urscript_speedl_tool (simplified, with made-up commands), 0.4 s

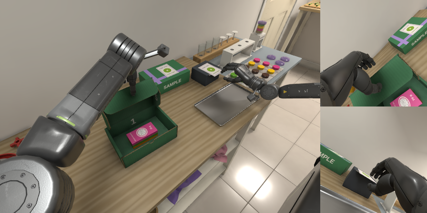R 312 503 731, -54 53 66, -33 -85 41, 22, tips 15 29 124, 21 65 126, 4 66 125, -13 66 122, -27 68 109. L -122 359 475, -5 99 11, 40 13 -91, 57, tips 14 -11 123, 21 -82 125, 4 -82 125, -12 -83 121, -28 -85 109. Base. Camera 585, -3 70 71, 100 4 0

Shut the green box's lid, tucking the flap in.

right: speedl(in_tool([0.000, 0.000, 0.000, 0.00, 0.00, 0.00]), a=5)
right: rq_move(197)
right: set_thumb([0.000, 0.000, 0.000])
right: set_index([0.000, 0.000, 0.000])
right: set_middle([0.000, 0.000, 0.000])
right: set_ring([0.000, 0.000, 0.000])
right: set_little([0.000, 0.000, 0.000])
left: speedl(in_tool([-0.002, 0.001, 0.002, -0.04, 0.00, 0.00]), a=5)
left: rq_move(111)
left: set_thumb([0.001, -0.006, 0.002])
left: set_index([0.000, 0.000, 0.000])
left: set_middle([0.000, 0.000, 0.000])
left: set_ring([0.000, 0.000, 0.000])
left: set_little([0.000, 0.000, 0.000])
set_base([0.000, 0.000, 0.000])
